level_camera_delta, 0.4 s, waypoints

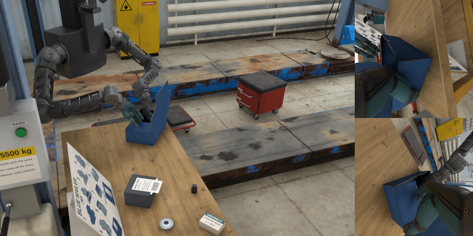R -204 939 1543, 63 73 -27, 1 33 94, 73, tips 15 4 124, 21 96 124, 4 89 125, -13 90 122. L -111 1035 1746, 73 68 -3, 27 -25 93, 4, tips 17 -41 123, 21 -61 125, 5 -59 123, -12 -55 120. Base. Camera 1879, 0 51 86, 100 -1 0

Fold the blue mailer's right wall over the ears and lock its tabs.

R503514507508507503490t500506500i500492501m500499500r500495500 L500504502500500499496t499478490i499517494m499504498r501503498 B500500500
